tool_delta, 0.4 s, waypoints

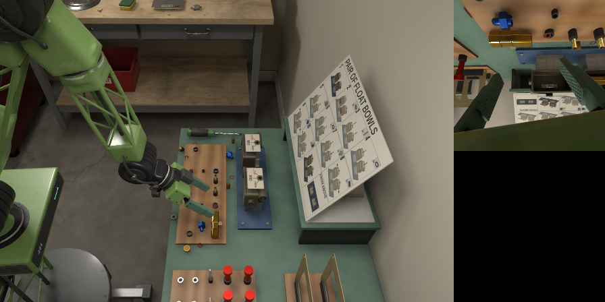R -51 883 596, 71 70 -1, -16 17 97, 94. Base. Camera 1866, 1 75 67, 100 -1 0

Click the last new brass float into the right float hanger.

R540472526496520525500 B500500500
